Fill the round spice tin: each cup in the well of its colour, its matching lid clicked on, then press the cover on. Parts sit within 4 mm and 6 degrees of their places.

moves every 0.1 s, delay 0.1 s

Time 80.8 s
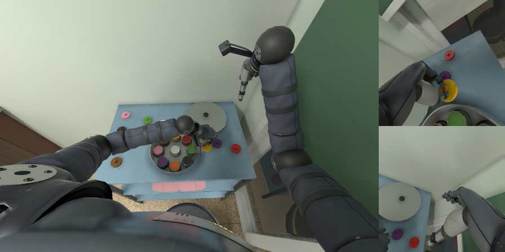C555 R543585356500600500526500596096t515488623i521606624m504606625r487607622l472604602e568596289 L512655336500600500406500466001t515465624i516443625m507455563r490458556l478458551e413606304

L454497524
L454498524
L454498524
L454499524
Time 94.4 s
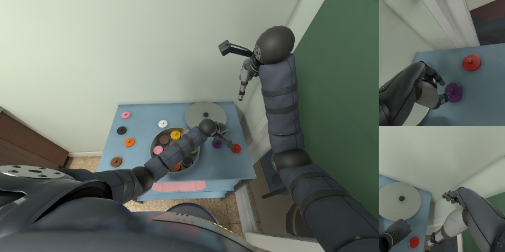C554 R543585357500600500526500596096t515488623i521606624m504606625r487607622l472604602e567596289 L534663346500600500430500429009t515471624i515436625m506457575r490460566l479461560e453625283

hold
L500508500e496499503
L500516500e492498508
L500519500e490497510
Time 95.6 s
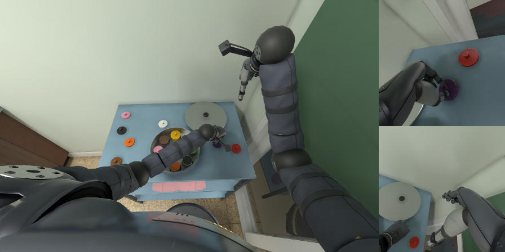C555 R543585356500600500526500596096t515488623i521606624m504606625r487607622l472604602e568596289 L534672347500600500430500429001t515464624i516441625m506457573r490460565l479461559e449624286

Lm500500497r500500497l501500497
L499497499500501500500t503475489m500500497r500500497l501499498
L496484498i505524489m500500497r500500497l501499498e492498505
L491470496500502500500m500500497r500500497l500500498e481495513
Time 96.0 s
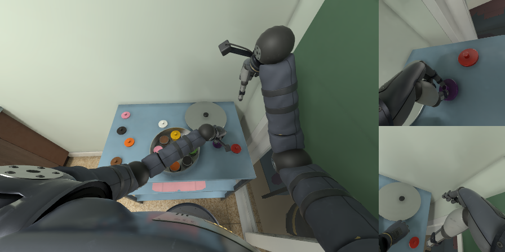C555 R543585356500600500526500596096t515488623i521606624m504606625r487607622l472604602e567596289 L533669346500600500429500430000t515463624i516442624m506456570r490460561l479460555e447624287

L478464491500506500500t503474488i505525488m500500497r500500497l500500498
L464467486499511500500t503472487i505527487m500500497l500500498e459497503
L453475482499514500500m500500497r500499497l500499498
L449484480500515500500m500500497l500499498
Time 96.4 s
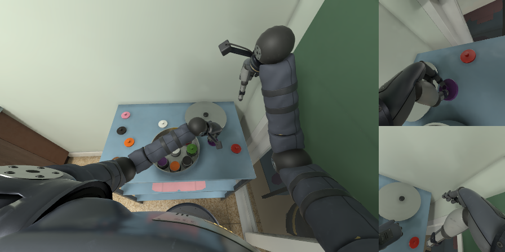C555 R543585356500600500526500596096t515488623i521606624m504606625r487607622l472604602e567596289 L520656341500600500420500440000t515463623i517441625m506456566r490460558l479460553e431622289

L447492479500515500500m500500497
L446496479499515500500t504473488m500499498r499499499l500499499
L446498479499515501500
L446499479499515501500
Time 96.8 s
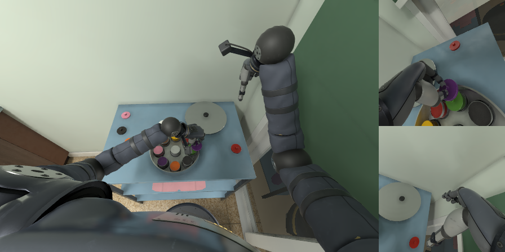C555 R543585356500600500526500596096t515488623i521606624m504606625r487607622l472604602e568596289 L498653332500600501409500458000t514463623i517441625m506455563r490459556l478458551e406615285

L446499479499514500500r500498499
L446500479499514500500
L446500479500514500500
L448502480500514500500
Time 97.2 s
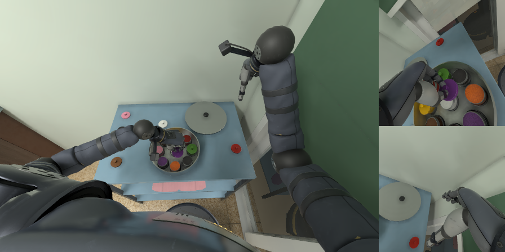C555 R543585356500600500526500596096t515488623i521606624m504606625r487607622l472604602e568596289 L475653322500600501402500478000t514463623i517441625m506455563r490457556l478458551e383599280

L458505483499512500500
L470508488499509500500
L484506494t505473488
hold
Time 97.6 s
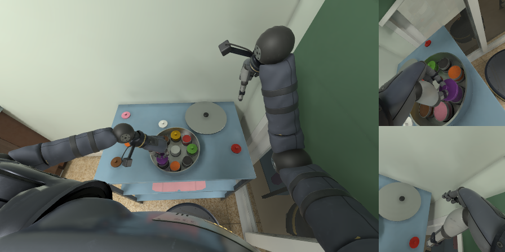C555 R543585356500600500526500596096t515488623i521606624m504606625r487607622l472604602e568596289 L462655317501600500400501491000t514463623i517441625m506455563r490457556l478458551e373585277

hold
hold
L500508500501501499500
L499516501501501498500
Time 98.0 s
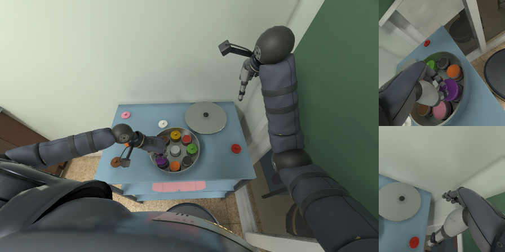C555 R543585356500600500526500596096t515488623i521606624m504606625r487607622l472604602e568596289 L461656317501600501400501491000t515463623i517441625m506455563r490457556l478458551e373586277

L499519500500500498500t506473488
L500516500
L501513500
L501512500501500500500t504479491i503521491
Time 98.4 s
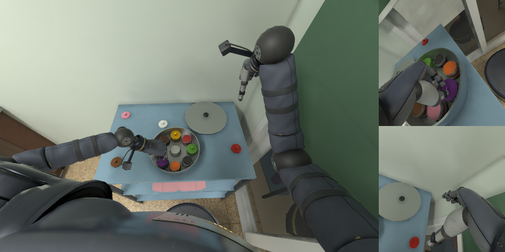C555 R543585356500600500526500596096t515488623i521606624m504606625r487607622l472604602e568596289 L461664317503600501400503491000t516463624i517442625m506455563r490457556l478458551e375589275

L500511500t501493498i501507498
L499514499t499500500i500499500
L499514499t499502500i499497500
L499514499t499503500i499496500
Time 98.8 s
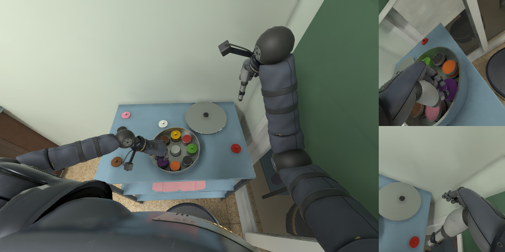C554 R543585357500600500526500596096t515488623i521606624m504606625r487607622l472604602e568596290 L462665319503600502400503491001t516464623i517440625m506455563r490457556l478458551e375590276

R501501503 Lt500505500i500495500
Lt499511502i499491501m500502503r500502504l501502502
L499511500t499513503i498488502m500503505r500501504l500501503
L499502499t499514503i498486502m500501509r500502507l501502506
